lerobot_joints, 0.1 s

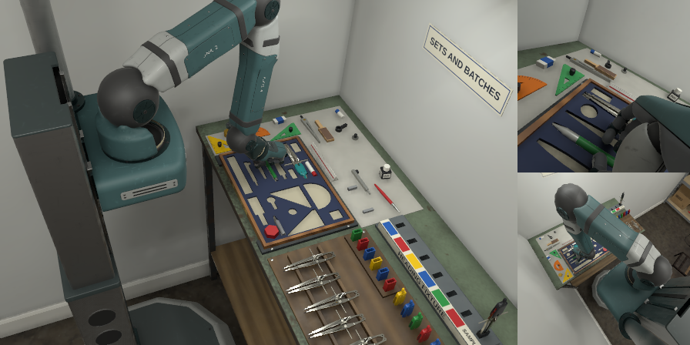R joints -21 68 124 -53 26, 444 175 834, 0 28 -96, 100 0 0, 6, tips 18 32 106, 18 63 107, 6 43 74. Torso joints 808. Base. Camera -33 -840 1893, 29 66 -70, 93 -38 3
{"j1.pos": -20.6, "j2.pos": 68.0, "j3.pos": 124.5, "j4.pos": -52.6, "j5.pos": 25.9, "grip.pos": 7, "thumb_x.pos": 17.7, "thumb_y.pos": 31.7, "thumb_z.pos": 106.1, "index_x.pos": 18.1, "index_y.pos": 62.7, "index_z.pos": 107.5, "middle_x.pos": 6.2, "middle_y.pos": 43.3, "middle_z.pos": 73.6, "t1.pos": 807.5, "forward.pos": 0.0, "left.pos": 0.0, "turn_left.pos": 0.0}

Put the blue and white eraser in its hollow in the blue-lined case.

{"j1.pos": -20.6, "j2.pos": 67.3, "j3.pos": 125.0, "j4.pos": -52.4, "j5.pos": 25.9, "grip.pos": 7, "thumb_x.pos": 17.7, "thumb_y.pos": 31.6, "thumb_z.pos": 106.1, "index_x.pos": 18.1, "index_y.pos": 62.0, "index_z.pos": 107.5, "middle_x.pos": 6.2, "middle_y.pos": 43.4, "middle_z.pos": 74.3, "t1.pos": 807.6, "forward.pos": -0.1, "left.pos": 0.0, "turn_left.pos": 0.0}
